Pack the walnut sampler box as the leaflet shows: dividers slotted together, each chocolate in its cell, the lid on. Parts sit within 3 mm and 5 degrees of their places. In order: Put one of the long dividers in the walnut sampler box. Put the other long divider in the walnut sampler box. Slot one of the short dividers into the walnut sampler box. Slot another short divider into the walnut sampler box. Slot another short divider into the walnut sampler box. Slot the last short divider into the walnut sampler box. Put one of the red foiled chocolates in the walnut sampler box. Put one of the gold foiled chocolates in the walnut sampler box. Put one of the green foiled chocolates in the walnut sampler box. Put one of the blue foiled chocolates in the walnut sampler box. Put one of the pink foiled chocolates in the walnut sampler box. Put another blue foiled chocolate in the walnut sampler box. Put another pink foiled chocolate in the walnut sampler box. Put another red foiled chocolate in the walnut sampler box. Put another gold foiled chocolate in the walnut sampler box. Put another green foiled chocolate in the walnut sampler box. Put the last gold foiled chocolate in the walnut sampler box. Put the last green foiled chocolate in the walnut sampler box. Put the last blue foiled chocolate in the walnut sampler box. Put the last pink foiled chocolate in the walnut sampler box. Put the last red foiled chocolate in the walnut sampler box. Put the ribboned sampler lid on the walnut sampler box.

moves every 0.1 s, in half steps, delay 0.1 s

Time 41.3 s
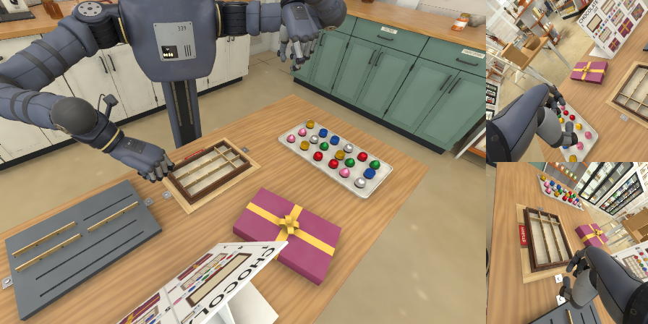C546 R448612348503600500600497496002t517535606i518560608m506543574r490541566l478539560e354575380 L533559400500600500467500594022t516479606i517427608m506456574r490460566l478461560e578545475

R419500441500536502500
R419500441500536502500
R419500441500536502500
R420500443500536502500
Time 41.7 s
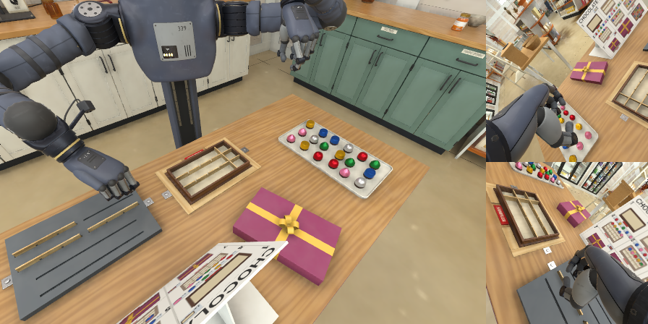C546 R430612335501600500595499470002t517535606i518560608m506543574r490541566l478539560e344573386 L533559400500600500467500594022t516479606i517427608m506456574r490460566l478461560e578545475

R420500443500536502500e468480520
R417500441500536502500e472480518
R417498441500538500500e478488516
R420502443500536500500
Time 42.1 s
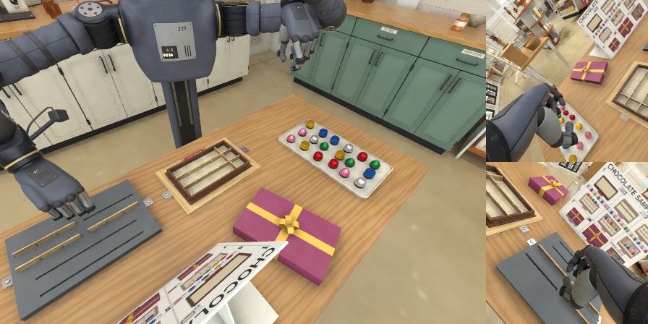C546 R413612323501600500584500445002t517535606i518560608m506543574r490541566l478539560e337570390 L533559400500600500467500594022t516479606i517427608m506456574r490460566l478461560e578545475

R426514447498534502500
R434528451498530502500
R456536466500520502500
R476534482500510502500
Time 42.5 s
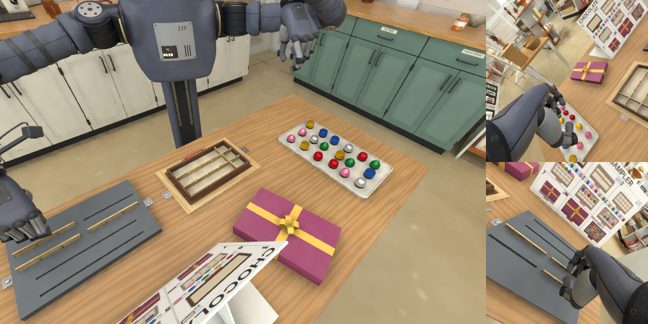C546 R398616312500600500569500427002t517535606i518560608m506543574r490541566l478539560e334570393 L533559400500600500467500594022t516479606i517427608m506456574r490460566l478461560e578545475

R492522494
R498508500
hold
hold
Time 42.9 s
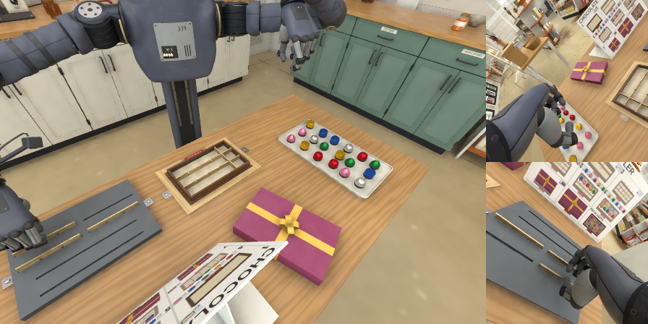C546 R396620310500600500567500426002t517535606i518560608m506543574r490541566l478539560e335571393 L533559400500600500467500594022t516479606i517427608m506456574r490460566l478461560e578545475

hold
R500514502
R500526502
R500530502
R500524500
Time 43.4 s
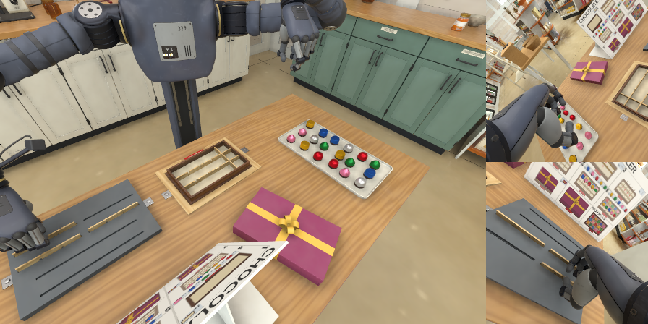C546 R396623311499600500567500426002t517535606i518560608m506543574r490541566l478539560e334572393 L533559400500600500467500594022t516479606i517427608m506456574r490460566l478461560e578545475

R500514502
hold
R500500500
Rt500504500i500496500
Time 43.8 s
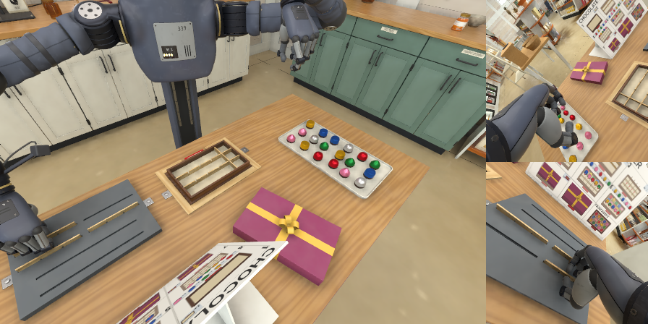C546 R396626311499600500567500426002t517535606i518560608m506543574r490541566l478539560e335573393 L533559400500600500467500594022t516479606i517427608m506456574r490460566l478461560e578545475

hold
Ri500495500
Rt500502500i500495500
hold
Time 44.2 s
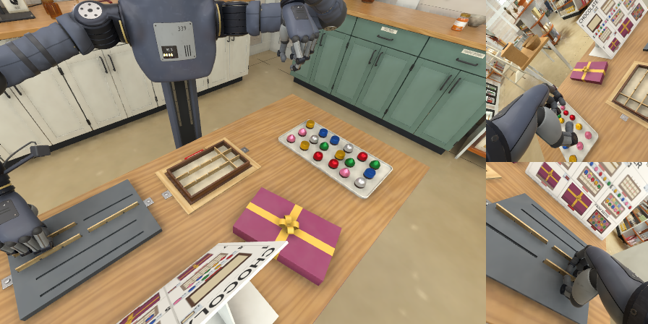C546 R396626311500600500567500426000t517538606i519556608m506543574r490541566l478539560e335573393 L533559400500600500467500594022t516479606i517427608m506456574r490460566l478461560e578545475

Rt500498500i500499500
Rt501500498i501498498m500500499r500500499l501501499
Rt501502498i501497498m500500497r500500497l501500497
Rl501500497
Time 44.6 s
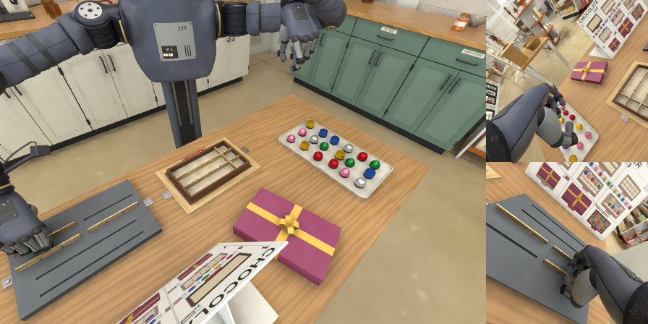C546 R396626311500600500567500426000t517537606i519554608m506543574r490541566l479539560e335573393 L533559400500600500467500594022t516479606i517427608m506456574r490460566l478461560e578545475

Rm500500497r500500497
Rm500500497r500500497l500500497
Rm500500497
Rm500500497r500500497l500501498
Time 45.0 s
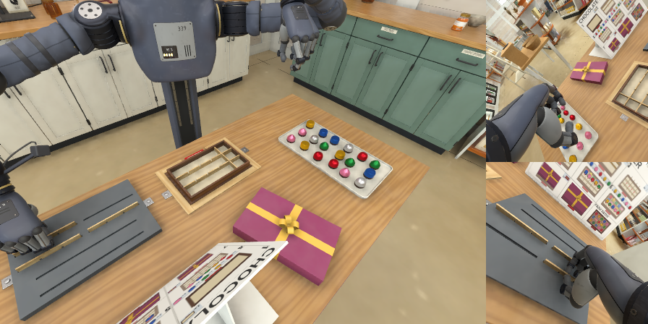C546 R396626311500600500567500426000t518538606i519553607m507543570r490540562l479539556e335573393 L533559400500600500467500594022t516479606i517427608m506456574r490460566l478461560e578545475

R500498500r500501498
R500492500
R500486500
R500476500
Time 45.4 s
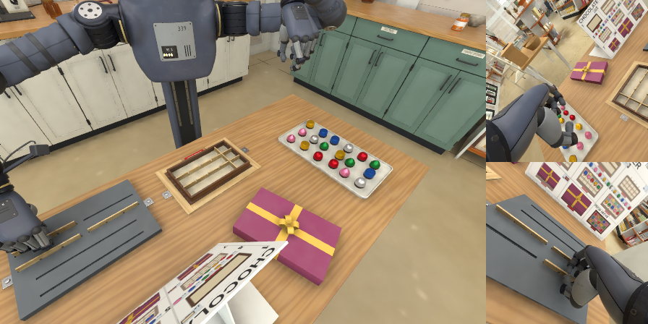C546 R396625311500600500567500426000t518538606i519553607m507543567r490541560l479540554e335573393 L533559400500600500467500594022t516479606i517427608m506456574r490460566l478461560e578545475

R502468502
R506460506500498498500
R516458512500492498500
R536462526500482498500
